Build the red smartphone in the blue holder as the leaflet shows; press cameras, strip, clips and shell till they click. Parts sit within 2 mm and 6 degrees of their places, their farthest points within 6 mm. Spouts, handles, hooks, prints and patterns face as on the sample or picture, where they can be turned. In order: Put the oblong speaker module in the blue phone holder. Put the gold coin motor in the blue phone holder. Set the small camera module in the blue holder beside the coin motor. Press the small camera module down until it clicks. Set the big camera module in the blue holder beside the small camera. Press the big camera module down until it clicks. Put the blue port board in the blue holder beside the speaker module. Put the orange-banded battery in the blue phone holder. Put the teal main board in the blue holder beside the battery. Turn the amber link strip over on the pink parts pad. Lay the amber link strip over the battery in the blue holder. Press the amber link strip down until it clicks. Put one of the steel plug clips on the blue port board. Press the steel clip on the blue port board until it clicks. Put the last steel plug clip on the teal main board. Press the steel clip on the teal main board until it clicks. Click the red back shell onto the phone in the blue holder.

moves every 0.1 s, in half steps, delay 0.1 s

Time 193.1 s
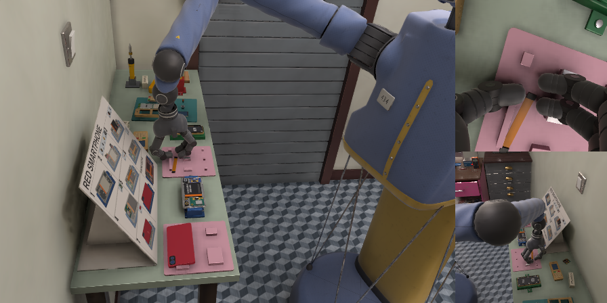C534 R467706528508598517591486539012t500482658i515517660m485517660e498567600

R503498499499500502500
hold
hold
Rt500505501i500496500m500495500
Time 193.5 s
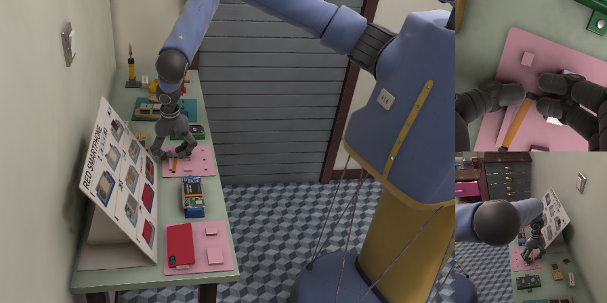C534 R467706527505599516591488540012t500482658i515517660m485517660e498567601

Rt500506500i500495500
Ri500495500m500495500
Rt500504500i500495500m500495500
Rt500499500i500495500m500499500
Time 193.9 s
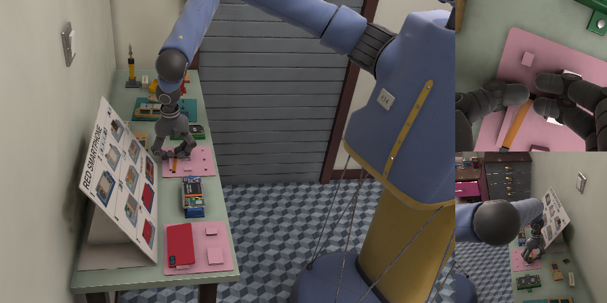C534 R467706527505599516591488540004t500486659i515513660m485513661e498567601

Rt500500499i500498500
Rt500501498i500500499m500497498
Rm500498499
Rt500503499m500497499
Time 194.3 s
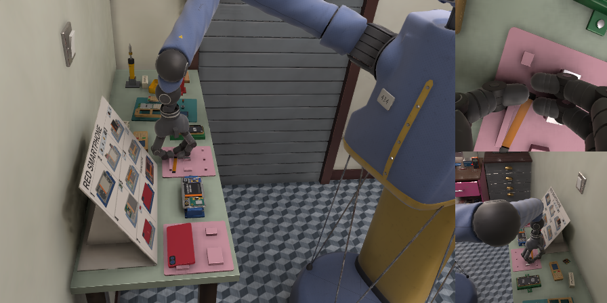C534 R467706527505599516591488540003t500486659i515509660m485513661e498567601

hold
hold
R502494501t500502499
R502492501
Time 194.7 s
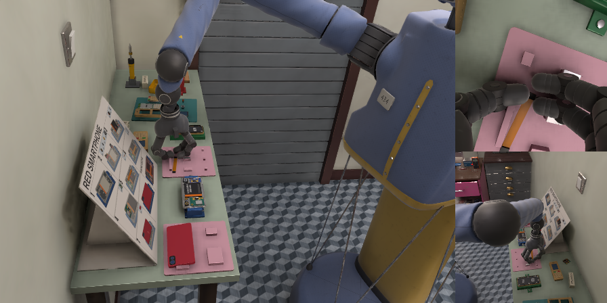C534 R467706527505599516591488540003t500486659i515510659m485513661e498567601

R503486499
R503482499
R503476499
R503470499
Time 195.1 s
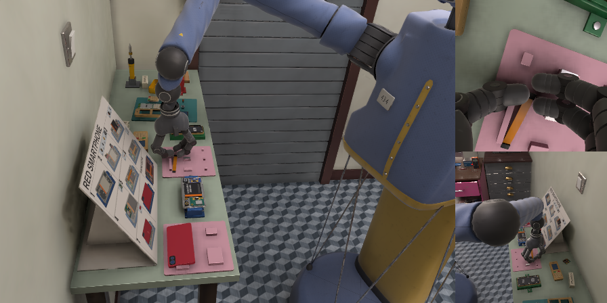C534 R467703528505599516591489540003t500487659i515510659m485513661e499566602

R503462497
R503456497
R503454497502506501500
R507458494502512501500e506480496
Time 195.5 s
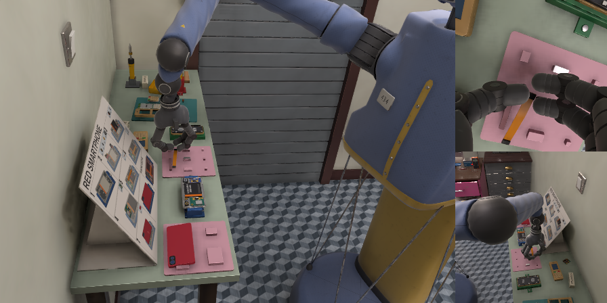C534 R467696527505599516591489540003t500487659i515510659m485513661e501563603

R510460489501522498500
R514460486501534498500
R517464483503548499500
R518466479503560499500
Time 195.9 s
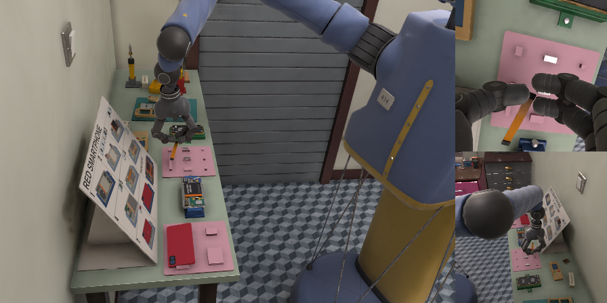C534 R469689526508598516595488528003t500487659i515510659m485513661e502559603

R519472477501566498500e499506504
R522476476501570498500e504492501
R522478476503574499500e507484498
R520482475503574499500e504498506
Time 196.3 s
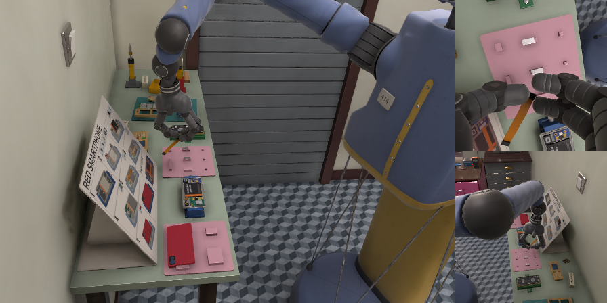C534 R473682521515598511597487477003t500487659i515510659m485513661e503558603

R516488474503574499500e498518516
R511494474503574499500e496528522
R509496476503572499500e498528523
R510496474502572501500e500526523
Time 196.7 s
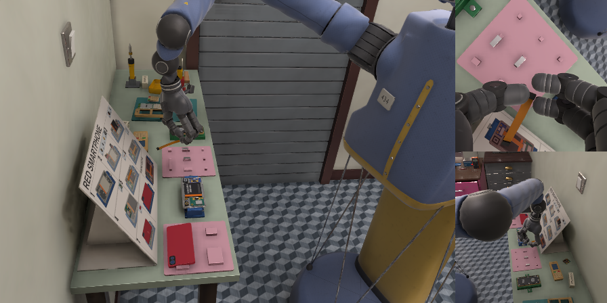C534 R476680515520598504570488429003t500487659i515510659m485513661e503559606

R508496473502574501500e499530525
R504498472500574500500e497546531
R500498472492572497500
R496498475486572493500
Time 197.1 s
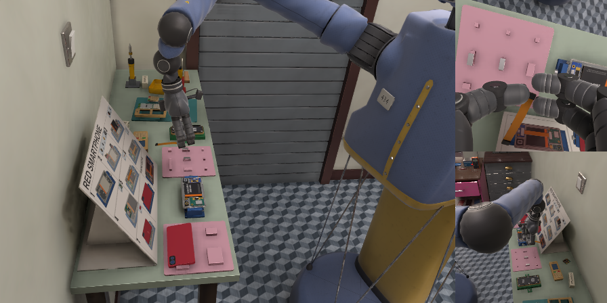C534 R477680509519598494523490403003t500487659i515510659m485513661e503566610

R496498477478572490500
R493498474475572487500e527564582
R491498473473572482500e532564582
R489498471471570479500e533566574
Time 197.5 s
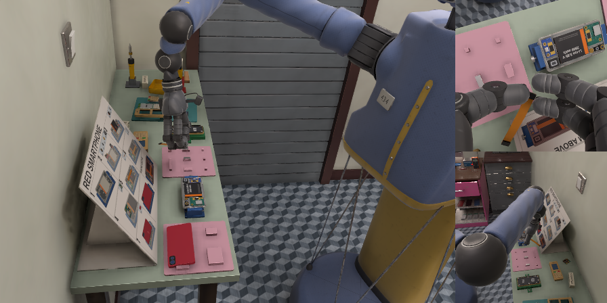C534 R475680504517594472469478408003t500487659i515510659m485513661e506578624

R487500472471568475500e534568570
R486500474472564471500e532566563
R487504476472554471500e531562556
R489510477470544472500e531558550
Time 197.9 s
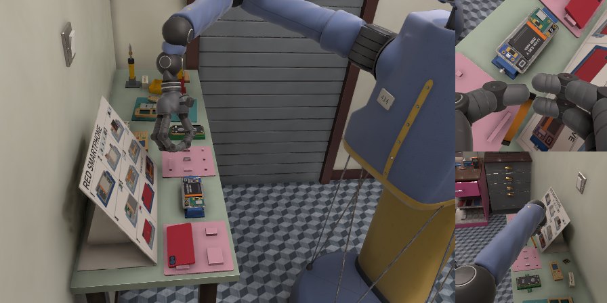C534 R471680497513584448425474440003t500487659i515510659m485513661e512590637

R492514480468532478500
R497516486468522482500
R499516491468510488500
R499518496468502495500
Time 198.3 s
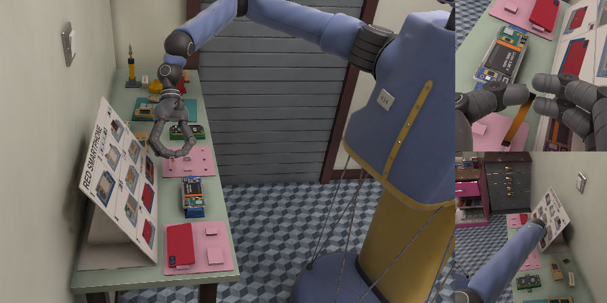C534 R469683493511569429408480466003t500487659i515510659m485513661e518601646

R502516501475500497500
R504510501484500498500
R503502499
hold
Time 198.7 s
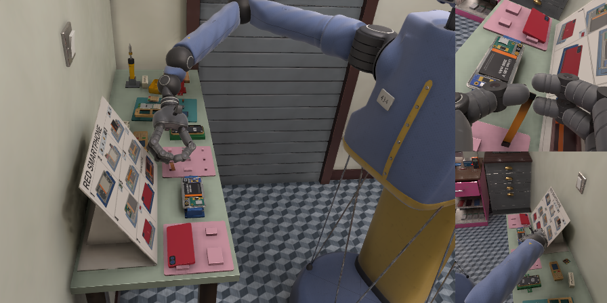C534 R469686493512556418407478471003t500487659i515510659m485513661e522608650

hold
R503498499499500502500
Rm500496497
hold
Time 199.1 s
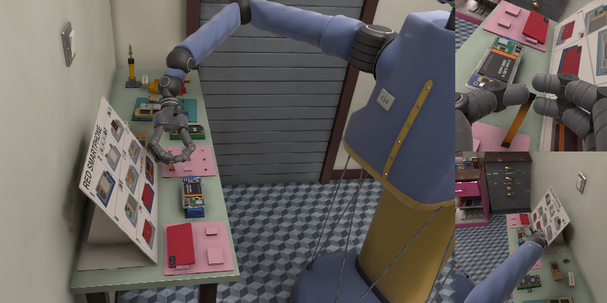C534 R469686492512555417407477471003t500487659i515510659m485513661e522609651

R496496499
R491496501
R491498507
R494496517
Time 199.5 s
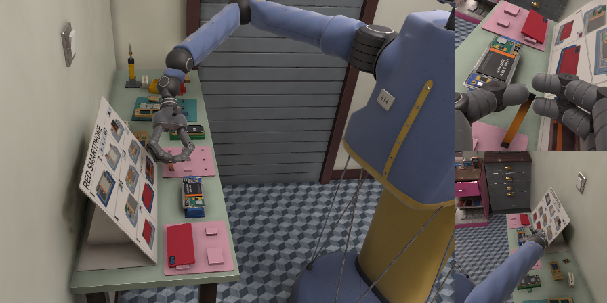C534 R468686493512555417407477472003t500486659i515510659m485513660e522609651

R498492523
R501488522
R500490513
hold
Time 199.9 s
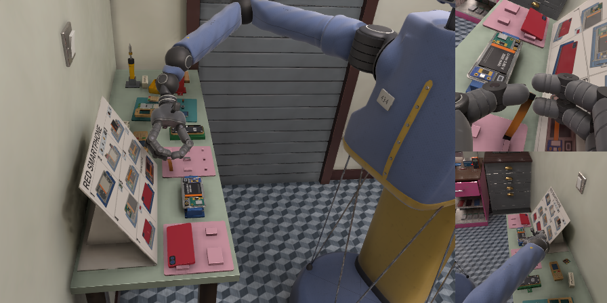C534 R467685497512555417407477472003t500486659i515510659m485513660e524609653

hold
hold
R502494511
R500490523e512494515
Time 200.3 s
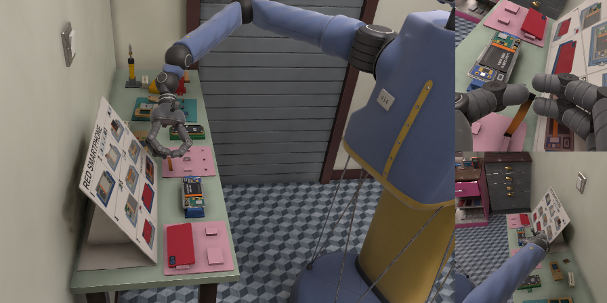C534 R466685497512555417407477471003t500486659i515510659m485513660e524609653

R500490528e516496514
R501494526e514498514
R501500526
R501504526
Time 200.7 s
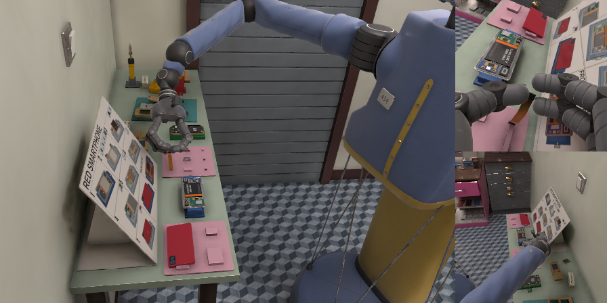C534 R466684503512555417407477472003t500486659i515510659m485513660e527608656

R507510522
R509514516
R507508509
Rm500497499
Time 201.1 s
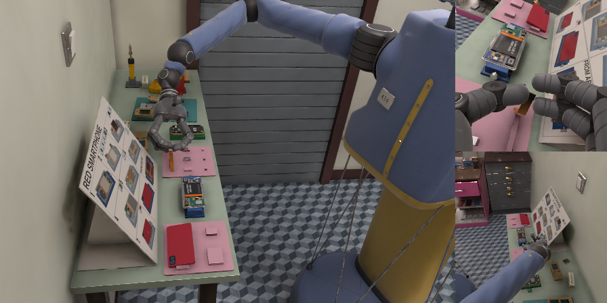C534 R466686508512555417407477472003t500486659i515510659m485513660e530609659

hold
hold
R511508510
R519518524
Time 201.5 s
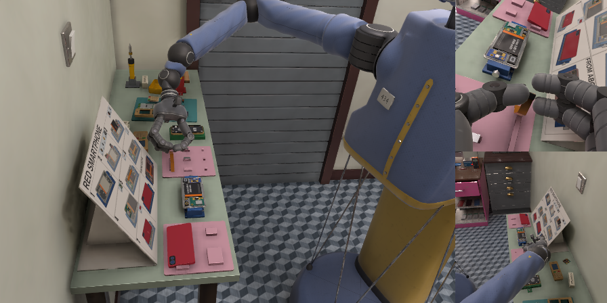C534 R467687508512555417407477471003t500486659i515510659m485513660e531609659

R521522535
R520522539
R512520543
R505514540
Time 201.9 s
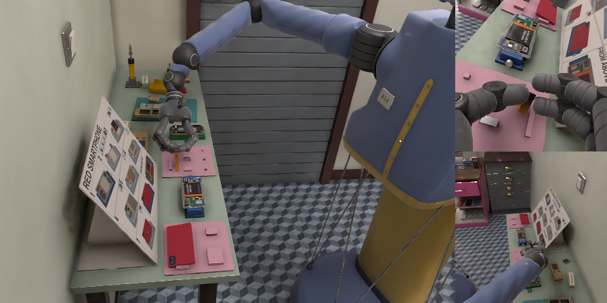C534 R470692515512555417407477472003t500486659i515510659m485513660e536610663

R501506526
hold
hold
hold
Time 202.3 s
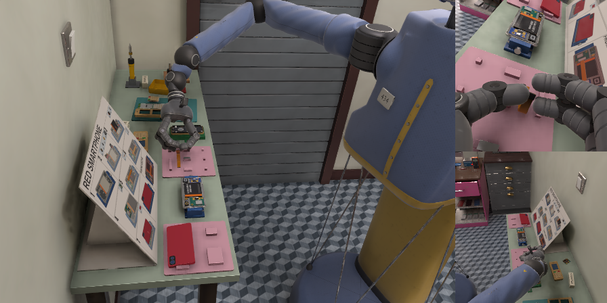C534 R471694521512555417407477472003t500486659i515510659m485513660e539611666

R499498515
R497498531
R494498540
R495498537
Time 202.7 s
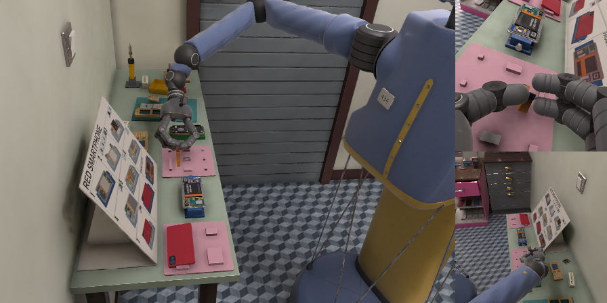C534 R470694525512555417407477472003t500486659i515510659m485513660e541611667

R498500523
R500498506
hold
hold
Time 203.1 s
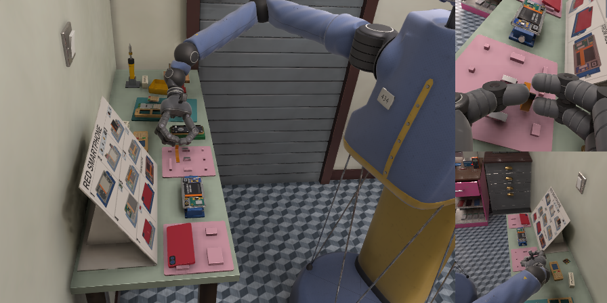C534 R469695530512555417407477471003t500486659i515510659m485513660e543611669

Rm500498499
Rt500501500m500499500
Rt500499500i500501500m500501500
Rt500497500i500503500m500502500
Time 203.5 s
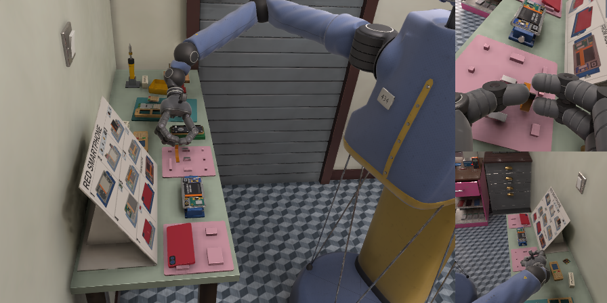C534 R469694530512555417407477471003t500486659i515510659m485513661e543611669

Rt500496500i500504500m500504500
Rt500496500i500505501
Ri500504501
hold
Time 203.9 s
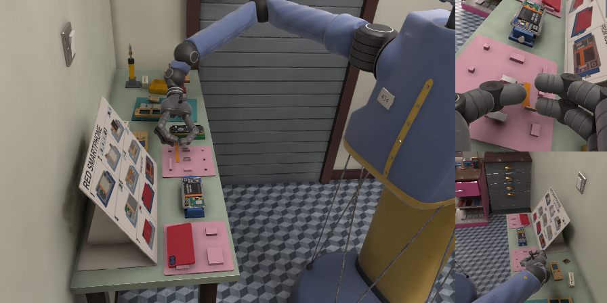C534 R469694530512555417407477471010t500483659i515513659m485516661e543611669

Ri500502500
hold
Rm500500499
hold
